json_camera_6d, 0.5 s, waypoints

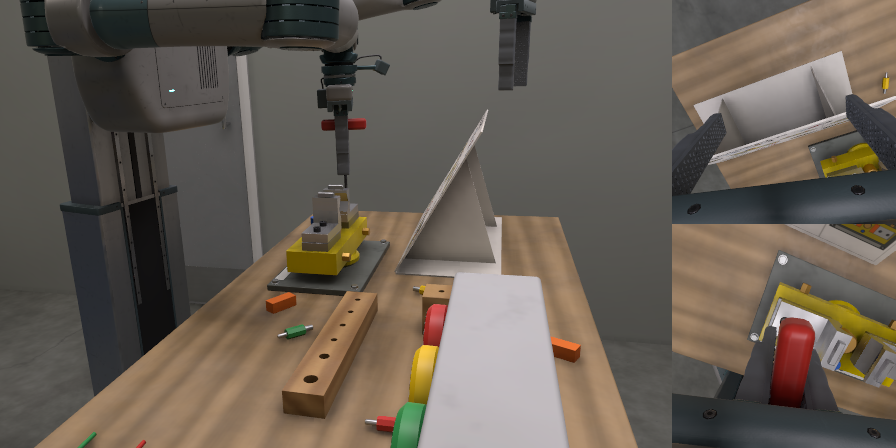R 16 -115 1159, 5 96 28, -4 28 -96, 17. L 330 -265 1057, 4 96 27, -46 26 -85, 128. Base. Camera 387, -4 -96 -27
{"right": {"position": [0.016, -0.115, 1.159], "rotation": [0.998, -0.033, -0.056, -0.044, 0.279, -0.959], "gripper": 0.017}, "left": {"position": [0.330, -0.265, 1.057], "rotation": [0.888, 0.094, -0.451, -0.459, 0.261, -0.849], "gripper": 0.128}, "base": [0.000, 0.000, 0.000]}

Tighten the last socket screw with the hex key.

{"right": {"position": [0.015, -0.112, 1.159], "rotation": [0.194, 0.258, -0.947, -0.980, 0.088, -0.177], "gripper": 0.000}, "left": {"position": [0.331, -0.265, 1.057], "rotation": [0.888, 0.094, -0.451, -0.459, 0.262, -0.849], "gripper": 0.128}, "base": [0.000, 0.000, 0.000]}
